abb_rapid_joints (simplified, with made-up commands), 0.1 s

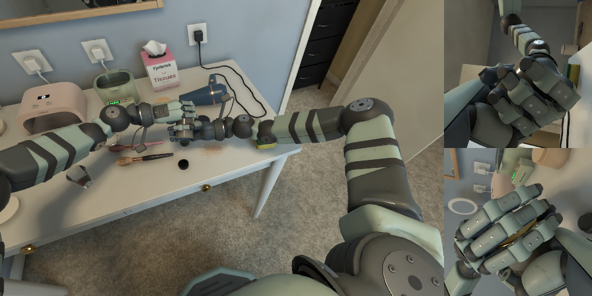R joints 94 46 52 97 -32 -26 46, 520 -36 132, -19 89 42, 65 43 -63, 3, tips 19 29 101, 18 49 102, 4 41 102, -11 46 100. L joints 100 14 49 67 -38 -35 -103, 568 -103 118, 32 -72 -62, 46 69 -56, 2, tips 12 -29 102, 17 -51 103, 4 -37 100, -10 -46 102. Torso joints 576. Camera 125 -28 541, 57 -22 -80, -36 -93 0
T_ROB_R: MoveAbsJ [93.7,45.7,52.3,96.6,-31.8,-26.3,45.9], v10, fine, tool0;
T_ROB_R: g_MoveTo 3.2;
T_ROB_R: Set_thumb [18.9,28.8,100.5];
T_ROB_R: Set_index [18.1,48.6,101.9];
T_ROB_R: Set_middle [4.3,40.6,101.6];
T_ROB_R: Set_ring [-10.7,46.0,100.4];
T_ROB_L: MoveAbsJ [99.5,14.2,48.9,67.3,-38.4,-35.1,-102.6], v10, fine, tool0;
T_ROB_L: g_MoveTo 2.2;
T_ROB_L: Set_thumb [12.5,-29.3,101.6];
T_ROB_L: Set_index [17.3,-51.1,102.6];
T_ROB_L: Set_middle [3.6,-37.0,100.2];
T_ROB_L: Set_ring [-10.4,-45.7,102.2];
Set_torso [576.1];

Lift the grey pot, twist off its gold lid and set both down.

T_ROB_R: MoveAbsJ [97.6,45.3,51.2,99.8,-28.2,-23.3,45.1], v200, fine, tool0;
T_ROB_R: g_MoveTo 0.0;
T_ROB_R: Set_thumb [16.1,50.8,91.8];
T_ROB_R: Set_index [17.2,38.8,98.8];
T_ROB_R: Set_middle [3.4,39.1,101.2];
T_ROB_R: Set_ring [-10.2,44.1,99.6];
T_ROB_L: MoveAbsJ [103.0,12.9,45.9,70.7,-34.7,-29.6,-103.7], v150, fine, tool0;
T_ROB_L: g_MoveTo 0.0;
T_ROB_L: Set_thumb [16.6,-53.3,91.4];
T_ROB_L: Set_index [16.9,-36.2,97.9];
T_ROB_L: Set_middle [3.6,-36.9,100.1];
T_ROB_L: Set_ring [-10.4,-45.8,102.2];
